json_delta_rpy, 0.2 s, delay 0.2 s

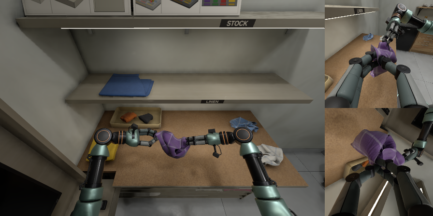R 484 -135 1076, 17 89 -43, -51 46 73, 0, tips 0 -7 145, 12 4 146, -12 0 147. L 484 28 1110, 20 -94 -28, -98 -21 0, 0, tips 0 4 146, 12 -3 147, -12 -3 146. Base. Head 0 42. Camera 137 0 1619, 74 0 -67, 0 -100 0

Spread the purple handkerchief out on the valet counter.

{"right": {"position": {"x": 0.1, "y": -0.8, "z": -1.2}, "rotation": {"roll": 0.1, "pitch": 0.5, "yaw": -0.3}}, "left": {"position": {"x": 0.4, "y": -0.4, "z": 1.8}, "rotation": {"roll": 0.3, "pitch": -0.1, "yaw": 0.2}}}
